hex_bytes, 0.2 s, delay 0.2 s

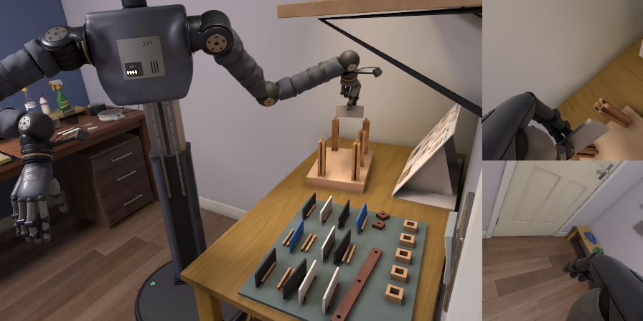R -467 412 640, 0 100 0, 12 0 -99, 96, tips 15 -12 123, 21 106 124, 4 106 125, -13 107 122, -28 104 102. L 406 409 1321, -13 99 7, -53 -1 -85, 2, tips 15 -37 125, 24 -54 126, 6 -55 126, -10 -42 59, -21 -41 53. Base. Camera 664, -4 42 91, 100 9 0

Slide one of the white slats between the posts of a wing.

8008008008008008000008008008008008008008008008008008008008008008007FA78185B7F57F67CBFFF800800800800800800800800800800800800800800800800800800
